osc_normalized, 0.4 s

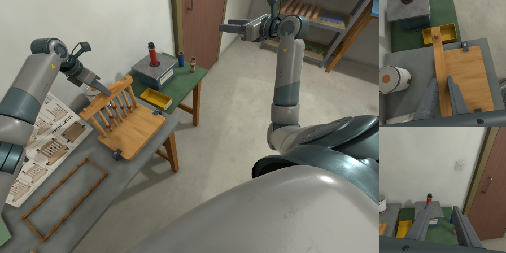R 648 -548 457, 94 16 -30, 17 -99 0, 44. L 783 -25 257, 16 -32 -93, -91 -42 -1, 22. Base. Camera 110 -41 805, 48 -30 -82, -53 -85 0

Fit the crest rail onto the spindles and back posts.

[0.000, 0.000, 0.000, 0.000, 0.000, 0.000, 0.30, 0.015, -0.020, 0.005, 0.000, 0.000, 0.000, 1.00, 0.000, 0.000, 0.000]
